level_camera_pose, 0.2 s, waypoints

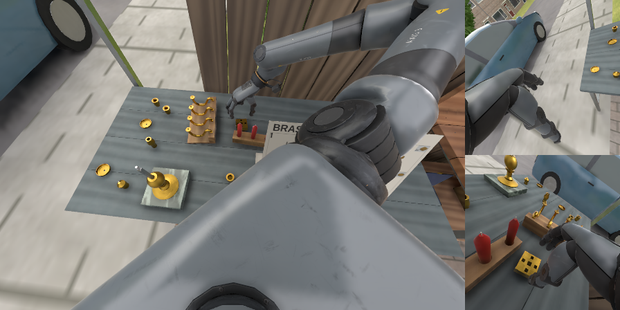R 39 519 448, 1 99 -17, -100 0 -8, 66, tips 17 5 124, 27 88 125, 6 88 125, -13 40 67. L -573 180 -143, 0 100 0, 63 0 -78, 96, tips 17 13 122, 29 -106 123, 6 -107 125, -18 -107 121. Base. Head -39 64. Camera 590, 0 90 44, 100 0 0
R510630362501599483400500492066t500500500i500500500m500500500r500500500 L357545214500600500563500422096t500500500i500500500m500500500r500500500 B500500500 E500500

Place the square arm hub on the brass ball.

R511632362501599484400500493067
